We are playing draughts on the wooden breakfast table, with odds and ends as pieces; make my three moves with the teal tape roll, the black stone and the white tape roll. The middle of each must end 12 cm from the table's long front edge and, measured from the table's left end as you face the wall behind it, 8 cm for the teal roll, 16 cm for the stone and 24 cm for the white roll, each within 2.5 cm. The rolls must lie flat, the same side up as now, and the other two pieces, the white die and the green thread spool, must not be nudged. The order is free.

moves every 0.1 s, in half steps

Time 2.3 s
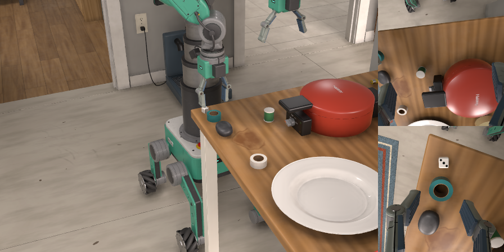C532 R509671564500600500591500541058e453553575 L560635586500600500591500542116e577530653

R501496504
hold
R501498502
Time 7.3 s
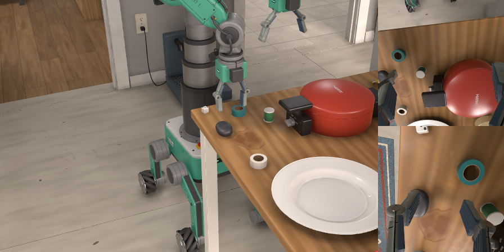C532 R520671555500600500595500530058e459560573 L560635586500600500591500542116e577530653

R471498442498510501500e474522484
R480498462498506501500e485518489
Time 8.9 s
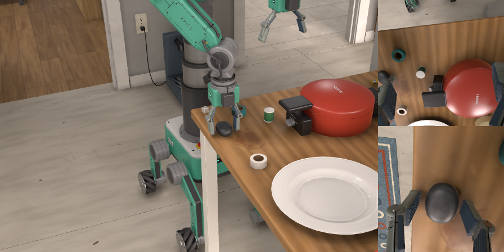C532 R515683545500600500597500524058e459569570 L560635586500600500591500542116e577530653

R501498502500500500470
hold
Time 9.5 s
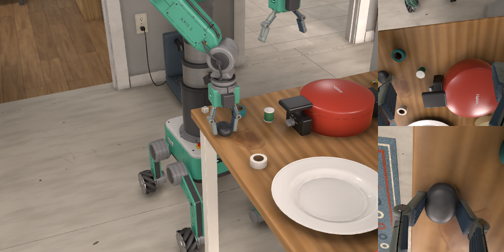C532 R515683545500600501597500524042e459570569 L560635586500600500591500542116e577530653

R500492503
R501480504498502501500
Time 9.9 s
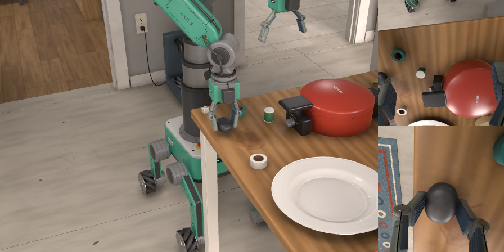C532 R516679545500600500597500522042e459567570 L560635586500600500591500542116e577530653

R549460517500518500500e526496508
R567476521500522500500
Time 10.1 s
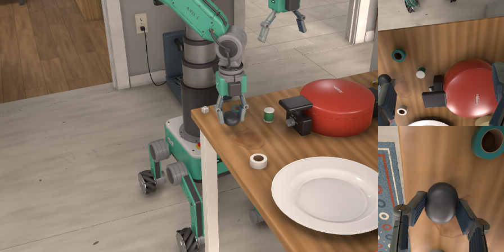C532 R522675547500600500599500515042e461566571 L560635586500600500591500542116e577530653

R574492523500522500500
R558506520500516500500
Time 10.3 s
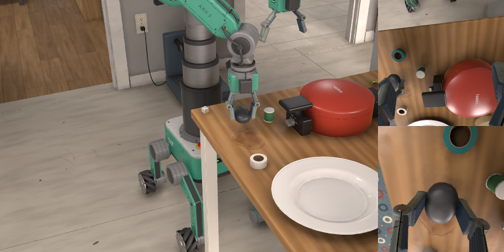C532 R530675549500600501600500507042e467567573 L560635586500600500591500542116e577530653

R537510513499510498500
R515506507499506498500
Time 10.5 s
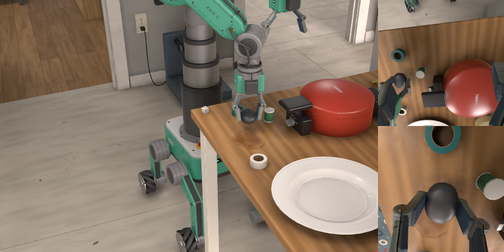C532 R532677550500600500600500505042e471568574 L560635586500600500591500542116e577530653

hold
hold
hold
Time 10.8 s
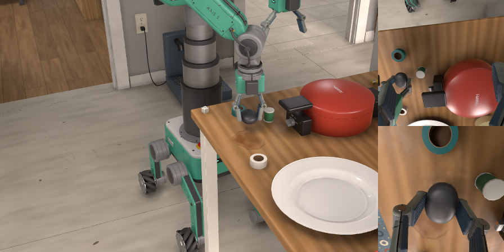C532 R533677550500600500600500503042e472568574 L560635586500600500591500542116e577530653

R498514501
R498530501
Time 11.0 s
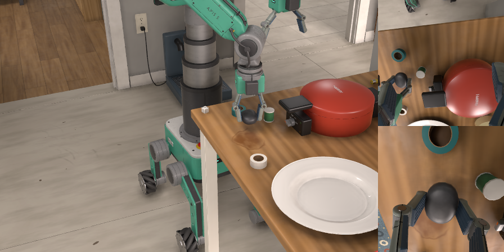C532 R533678550500600500600500503042e472569574 L560635586500600500591500542116e577530653

R500528503
R501512502500500500516
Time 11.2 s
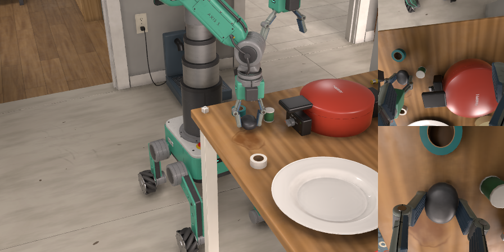C532 R533682550500600500600500503042e473572574 L560635586500600500591500542116e577530653

R500502503
hold
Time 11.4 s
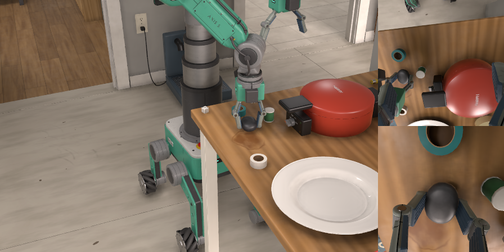C532 R533683550500600501600500503042e473572574 L560635586500600500591500542116e577530653

hold
hold
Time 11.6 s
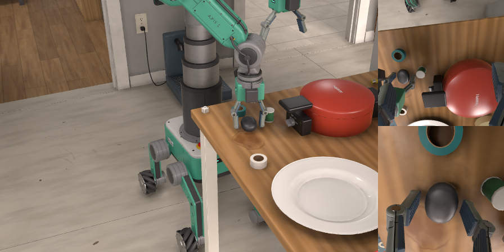C532 R533683550500600500600500503058e473572574 L560635586500600500591500542116e577530653

R500498503
R500494503
R500478503
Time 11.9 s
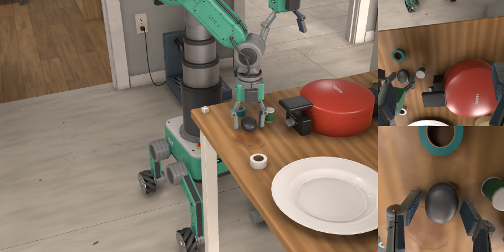C532 R533683550500600500600500503058e473572574 L560635586500600500591500542116e577530653

R500458497497498500500
R502444479494492499500e484482499
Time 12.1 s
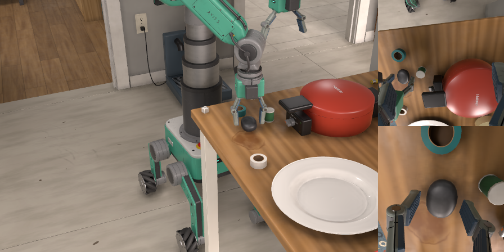C532 R533679550500600500600500504058e473569574 L560635586500600500591500542116e577530653

R502440454492486499500e481492494
R502460427490482500500e486514491
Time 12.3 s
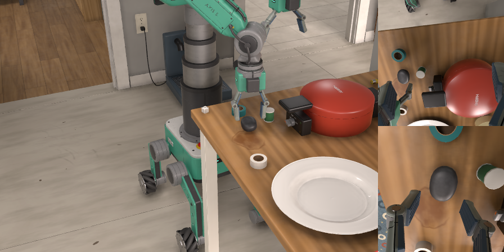C532 R533674547501600498600500507058e470567574 L560635586500600500591500542116e577530653

R502484410490480500500
R503496402489480498500
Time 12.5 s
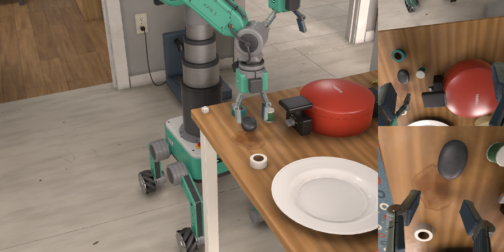C532 R533671535501600493599500516058e469570573 L560635586500600500591500542116e577530653

R503498402488480497500
R501496403488480497500
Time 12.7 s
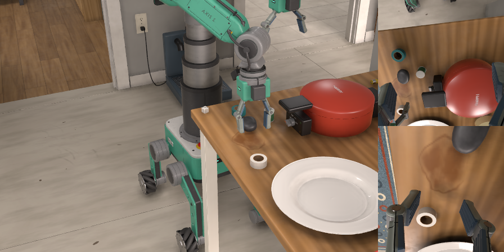C532 R533671524503599490597500524058e470575571 L560635586500600500591500542116e577530653

R502496407488480497500
R503498426489484498500
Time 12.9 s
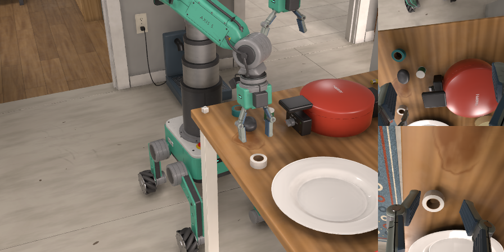C532 R533671514505599486595500531058e471581570 L560635586500600500591500542116e577530653

R503498449492488499500
R502496476
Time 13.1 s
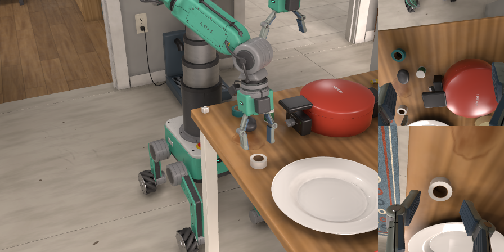C532 R534671507506599484594500535058e472585570 L560635586500600500591500542116e577530653

hold
R501496504
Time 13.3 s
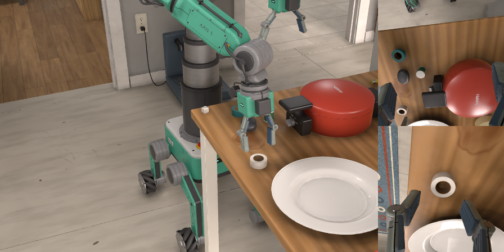C532 R534671506506598484593500536058e473586570 L560635586500600500591500542116e577530653

hold
R500498503
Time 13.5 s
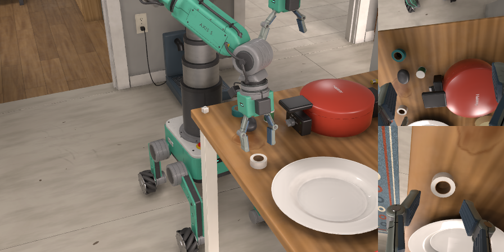C532 R534671506506598483593500536058e473586570 L560635586500600500591500542116e577530653

R500508503
R501520504
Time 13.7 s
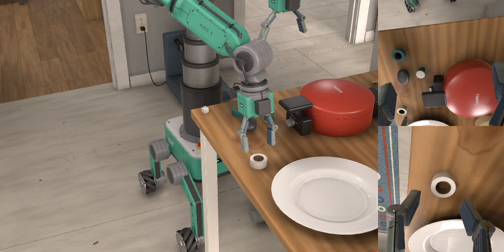C532 R534672506506598483593500536058e473586570 L560635586500600500591500542116e577530653

R502534503
R502542503
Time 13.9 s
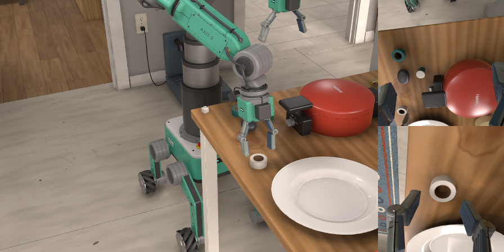C532 R534676506506598483593500536058e474589570 L560635586500600500591500542116e577530653

R501538504
R500526503
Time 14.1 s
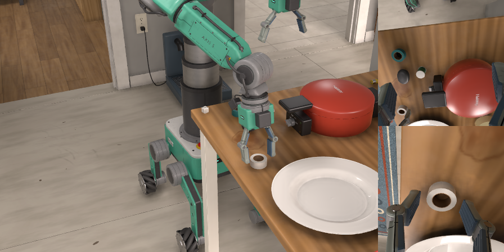C532 R534680506506598483593500536058e475593571 L560635586500600500591500542116e577530653

R500510503
R499502506
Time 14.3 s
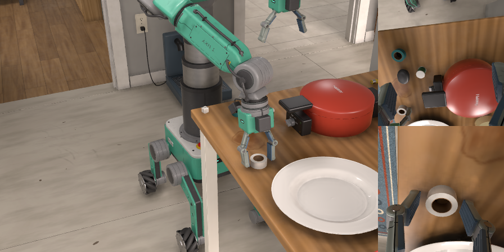C532 R534683506506598483593500536058e475594571 L560635586500600500591500542116e577530653

hold
R500496503500500500470
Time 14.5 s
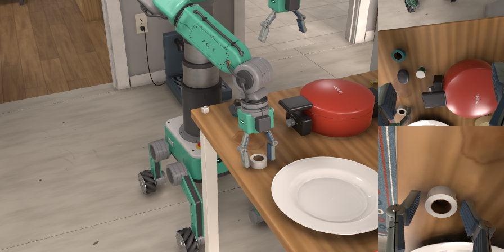C532 R534683506506598483593500536058e475594571 L560635586500600500591500542116e577530653

hold
hold
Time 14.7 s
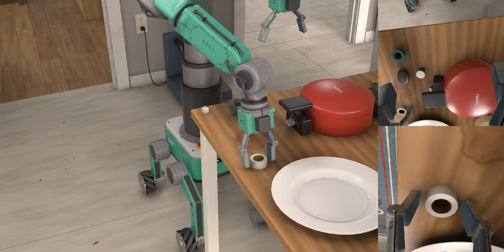C532 R534683506506598483593500536058e475595571 L560635586500600500591500542116e577530653

hold
hold
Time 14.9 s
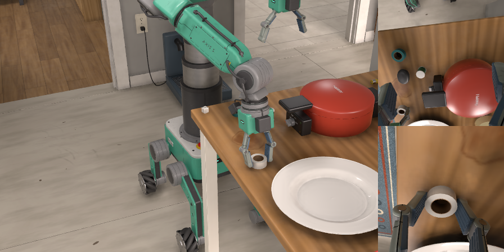C532 R534683506506598483593500536042e475595571 L560635586500600500591500542116e577530653

R498494504
R498490504
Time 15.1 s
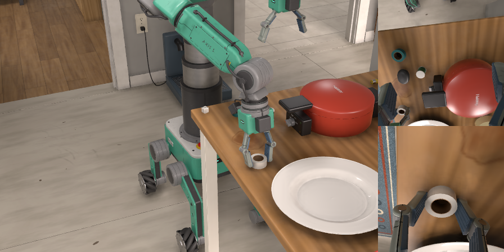C532 R534683506506598483593500536041e475595571 L560635586500600500591500542116e577530653

R499474506e493498497
R502458513
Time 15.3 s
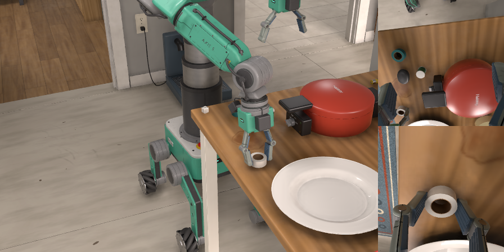C532 R534681506506598483593500536041e474593570 L560635586500600500591500542116e577530653

R510456545
R518466580
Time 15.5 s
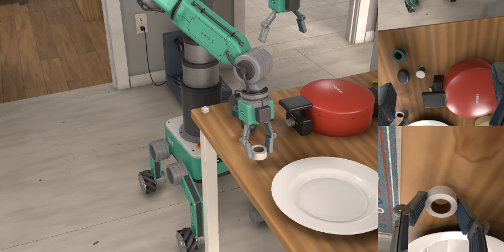C532 R535676510507598483593500536041e472587570 L560635586500600500591500542116e577530653

R521482601
R522494602
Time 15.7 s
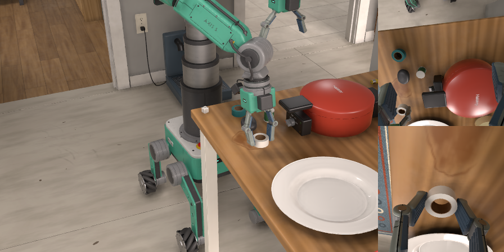C532 R537675517507598483593500536041e472579571 L560635586500600500591500542116e577530653

R518506580
R513512555
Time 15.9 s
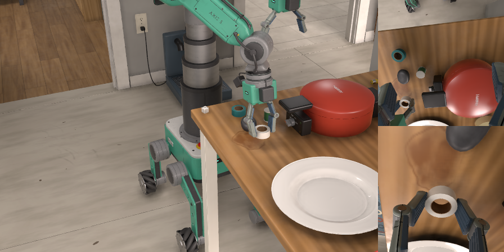C532 R539675529506598483593500536041e474574573 L560635586500600500591500542116e577530653

R505510528
hold
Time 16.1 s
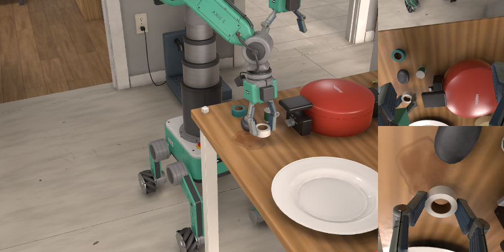C532 R540677532506598483593500536041e475574574 L560635586500600500591500542116e577530653

hold
hold
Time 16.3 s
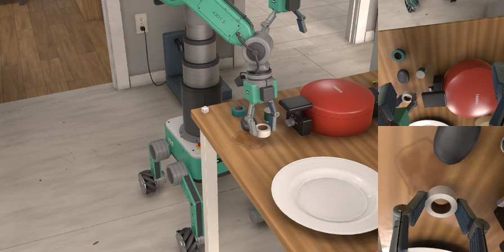C532 R540677533506598483593500536041e475574574 L560635586500600500591500542116e577530653

R500514503
R500530503e505536494
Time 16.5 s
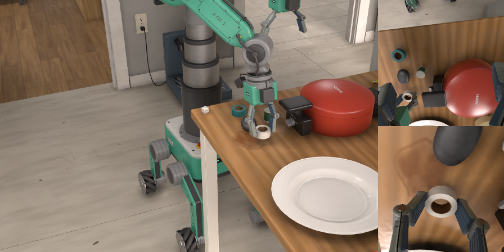C532 R540679533506598484593500536041e475574574 L560635586500600500591500542116e577530653

R500528503
R500512500499500498517
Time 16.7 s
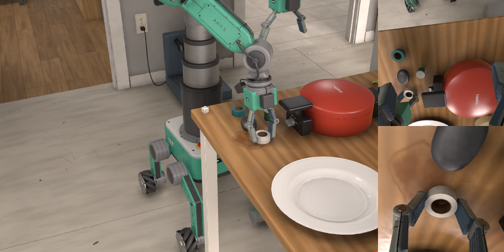C532 R540682533506598484593500536041e475578573 L560635586500600500591500542116e577530653

hold
R500498503
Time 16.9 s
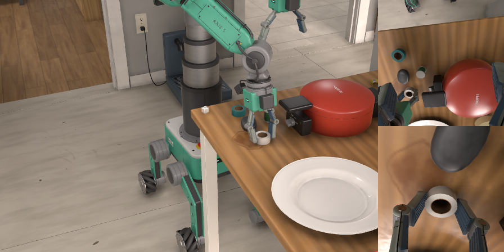C532 R540683533507598483593500536041e475578573 L560635586500600500591500542116e577530653

hold
hold
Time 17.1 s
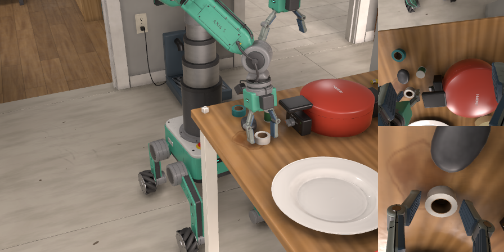C532 R540683532507598483593500536058e476578573 L560635586500600500591500542116e577530653

hold
R500494503
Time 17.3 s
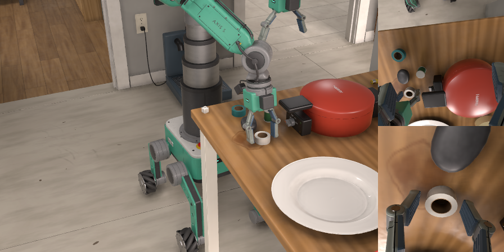C532 R540683532507598483593500536058e476578573 L560635586500600500591500542116e577530653

R500480503
R500462503
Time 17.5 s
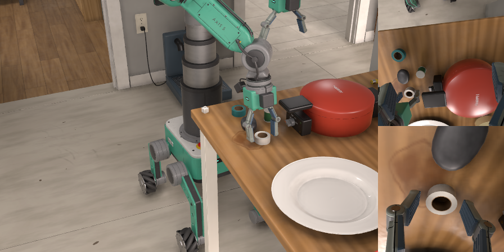C532 R540680532507598483593500536058e475577573 L560635586500600500591500542116e577530653

R499438506
R498420511
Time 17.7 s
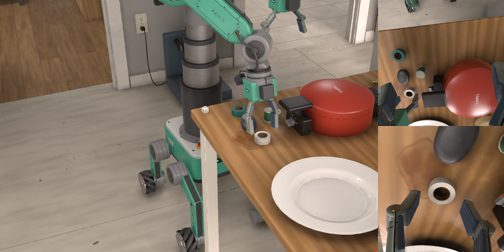C532 R540674533507598483593500536058e474573574 L560635586500600500591500542116e577530653

R495412524e479446508
R491416536501500502540
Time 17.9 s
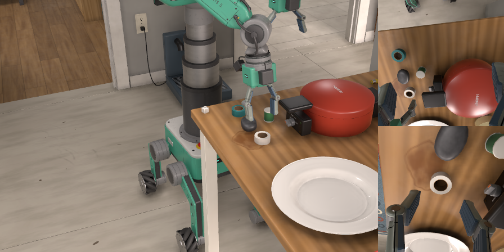C532 R539664536507598483593500536058e472566575 L560635586500600500591500542116e577530653

R489426550500500500540
R488436558500500500540
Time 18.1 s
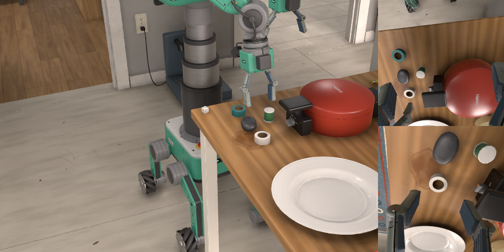C532 R538657541507598483593499536060e469558577 L560635586500600500591500542116e577530653

R489452550501500502540
R492466533501500502540
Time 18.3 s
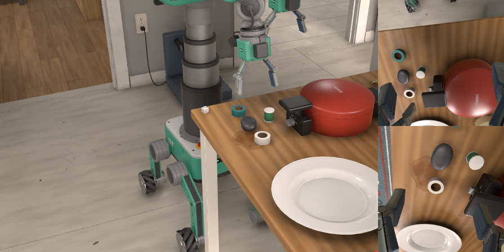C532 R537653545507598483593500536091e467552580 L560635586500600500591500542116e577530653

R496482518501500502525
hold
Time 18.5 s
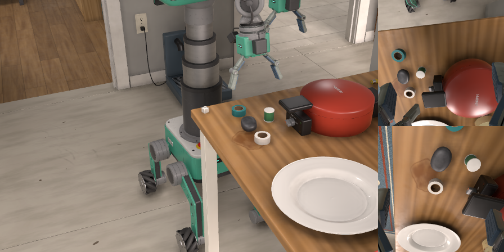C532 R536651547507598483593500536116e467550581 L560635586500600500591500542116e577530653

hold
hold
